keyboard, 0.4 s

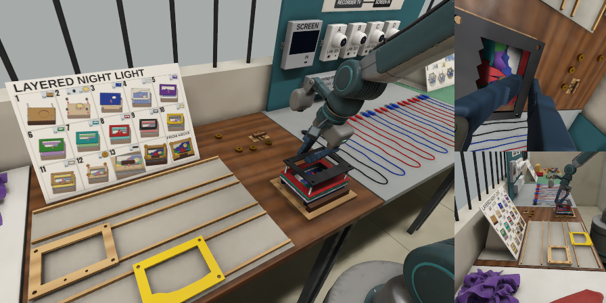R 236 406 571, -17 94 28, -46 -33 82, 16. Base. Camera 503, 3 59 81, 100 -5 0

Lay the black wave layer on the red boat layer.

> f15 x16
